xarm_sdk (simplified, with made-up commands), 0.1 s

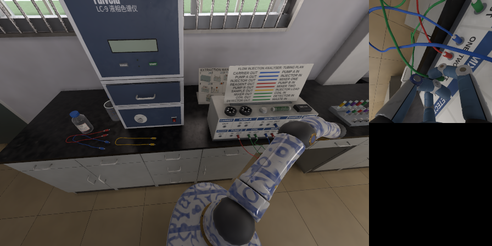R 450 -530 79, 47 8 -88, 88 -9 47, 14, tips 0 29 103, 7 0 126, -9 0 126. Base. Head -5 47. Camera 20 144 749, 68 -6 -73, -9 -100 0
arm.set_servo_cartesian([449.9, -530.1, 78.8, 152.0, -6.7, 87.4])
arm.set_gripper_position(83)
arm.move_thumb(0.0, 28.5, 102.7)
arm.move_index(7.5, -0.1, 126.2)
arm.move_middle(-8.7, 0.3, 126.3)
base.move(0.0, 0.0, 0.0)
head.move(-4.9, 47.0)

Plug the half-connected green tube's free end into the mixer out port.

arm.set_servo_cartesian([458.1, -528.7, 54.6, 152.1, -8.1, 87.4])
arm.set_gripper_position(74)
arm.move_thumb(0.0, 28.4, 102.7)
arm.move_index(-8.0, -0.2, 114.6)
arm.move_middle(7.0, 0.2, 114.7)
base.move(0.2, 0.0, 0.0)
